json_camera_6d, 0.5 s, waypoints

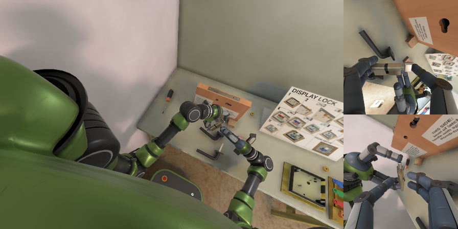R 269 80 731, -61 -64 48, 45 22 87, 27, tips 0 -23 145, 12 21 146, -12 21 146. L 251 39 743, 52 38 77, 82 -48 -31, 73, tips 0 30 145, 12 -55 146, -12 -64 145. Base. Camera 825, 0 -48 -88
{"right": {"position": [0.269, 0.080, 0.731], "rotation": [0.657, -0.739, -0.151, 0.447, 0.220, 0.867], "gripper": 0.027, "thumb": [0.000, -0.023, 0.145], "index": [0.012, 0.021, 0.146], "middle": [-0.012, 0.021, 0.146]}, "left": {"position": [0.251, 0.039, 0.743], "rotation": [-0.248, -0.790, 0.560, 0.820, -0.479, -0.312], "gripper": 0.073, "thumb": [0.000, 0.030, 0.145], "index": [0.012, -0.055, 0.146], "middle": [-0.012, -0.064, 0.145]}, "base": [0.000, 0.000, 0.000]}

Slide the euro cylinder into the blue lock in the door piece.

{"right": {"position": [0.256, 0.067, 0.741], "rotation": [0.657, -0.737, -0.157, 0.447, 0.214, 0.869], "gripper": 0.027, "thumb": [0.000, -0.023, 0.145], "index": [0.012, 0.022, 0.146], "middle": [-0.012, 0.021, 0.146]}, "left": {"position": [0.251, 0.039, 0.743], "rotation": [-0.248, -0.790, 0.560, 0.821, -0.479, -0.312], "gripper": 0.058, "thumb": [0.000, 0.011, 0.140], "index": [0.012, -0.055, 0.146], "middle": [-0.012, -0.033, 0.147]}, "base": [0.000, 0.000, 0.000]}
